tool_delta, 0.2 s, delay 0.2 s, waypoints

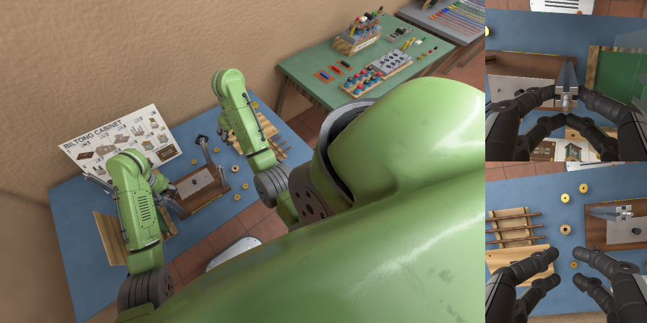R -39 616 440, 0 100 0, -87 0 -50, 15, tips 18 -16 147, 18 15 146, -18 15 146, -18 -15 146. L -292 693 227, 2 100 1, -80 3 -60, 18, tips 18 17 146, 18 -17 146, -18 -6 143, -18 6 143. Base. Camera 1673, 0 88 47, 100 0 0

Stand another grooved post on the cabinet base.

R500500500500499500499t500501500i500501500m500500500r500499500 L500500500499500500507t500504499i500495500m500494500r500506500 B500500500
